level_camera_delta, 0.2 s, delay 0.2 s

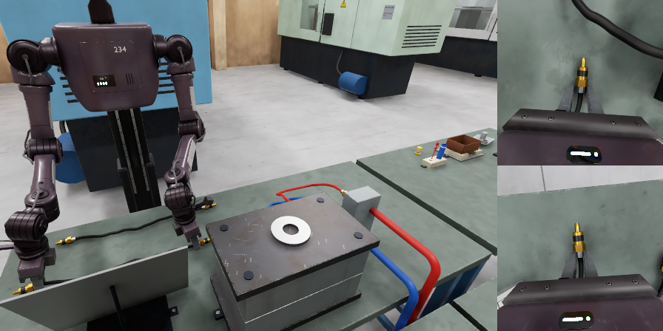R -576 686 501, -17 98 -7, -41 0 91, 13. L -172 711 682, 16 98 8, 45 0 -89, 24. Base. Camera 1586, 1 51 86, 100 -1 0

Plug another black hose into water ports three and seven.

R500500500500500500487 L500500499500500500476 B500500500
